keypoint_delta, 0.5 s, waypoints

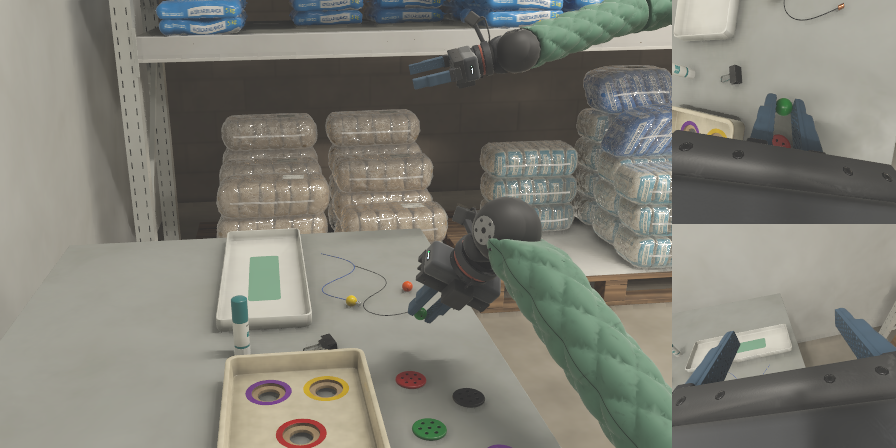R 165 188 1480, -97 23 6, 3 -12 99, 110. L 124 470 961, -45 77 46, 87 48 5, 19. Camera 1370, -1 33 95, 100 2 0

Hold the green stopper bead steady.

R500500500501499499501499499 L539531429438468491475480490
